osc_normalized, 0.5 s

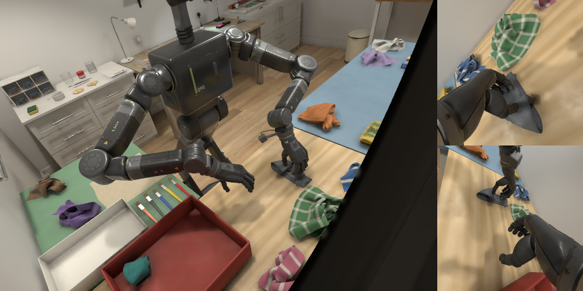R 375 -191 917, 3 4 -100, 58 82 5, 59, tips 15 10 124, 21 84 125, 4 84 125, -13 85 122, -27 87 110. L 428 53 844, -18 3 -98, -97 13 18, 33, tips 15 -23 124, 21 -71 125, 4 -71 125, -13 -71 122, -28 -73 109. Base. Camera 843 -561 1619, -63 44 -64, 68 72 -17

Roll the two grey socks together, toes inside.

[0.000, 0.000, 0.000, 0.000, 0.000, 0.000, -0.23, 0.000, 0.000, 0.000, 0.000, 0.000, 0.000, 0.000, 0.000, 0.000, 0.000, 0.000, 0.000, 0.000, 0.000, 0.000, -0.194, 0.031, 0.078, -0.074, -0.359, -0.177, 0.13, 0.000, 0.019, 0.000, 0.000, -0.010, 0.000, 0.000, -0.020, 0.000, 0.000, -0.022, 0.000, 0.000, -0.020, 0.000, 0.000, 0.000, 0.000]
